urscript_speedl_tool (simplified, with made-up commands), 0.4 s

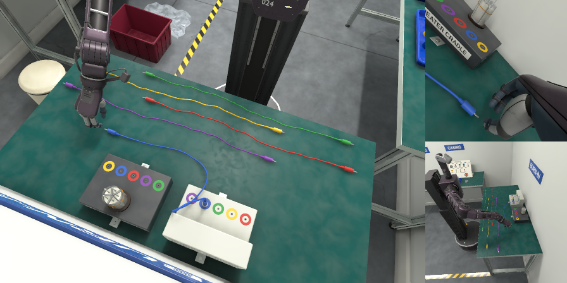R -302 656 388, -6 100 2, -32 0 -95, 17, tips 13 24 104, 19 54 105, 5 54 105, -8 34 55, -18 33 50. Base. Camera 713, 5 90 44, 100 -6 0

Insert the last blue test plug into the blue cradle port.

speedl(in_tool([0.016, 0.004, 0.010, -0.02, 0.00, 0.02]), a=5)
rq_move(200)
set_thumb([0.000, 0.000, 0.000])
set_index([0.000, 0.000, 0.000])
set_middle([0.000, 0.000, 0.000])
set_ring([0.000, 0.000, 0.000])
set_little([0.000, 0.000, 0.000])
set_base([0.000, 0.000, 0.000])
